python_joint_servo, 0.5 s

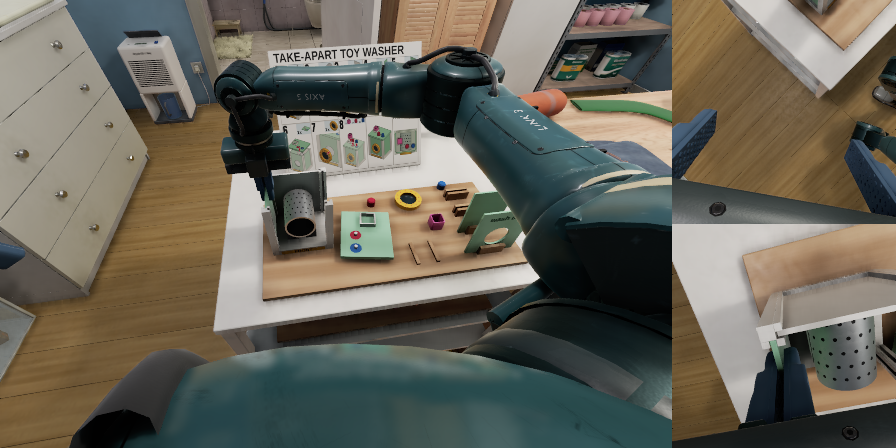R joints 87 26 -92 78 -92 86 72, 537 -123 129, 0 0 -100, -34 -94 0, 3. L joints 129 53 -104 119 -69 75 -16, 412 154 339, 26 -25 -93, -96 -19 -22, 110. Torso joints 370. Base. Head -29 49. Camera 98 -38 523, 58 -32 -75, -48 -88 0
right.servo_j([1.516, 0.453, -1.602, 1.363, -1.611, 1.505, 1.260])
right.gripper.move(0.003)
left.servo_j([2.260, 0.931, -1.821, 2.070, -1.198, 1.301, -0.283])
left.gripper.move(0.110)
torso.move(0.370)
base.move(0.000, 0.000, 0.000)
head.move(-0.505, 0.854)

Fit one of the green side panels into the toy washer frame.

right.gripper.move(0.026)
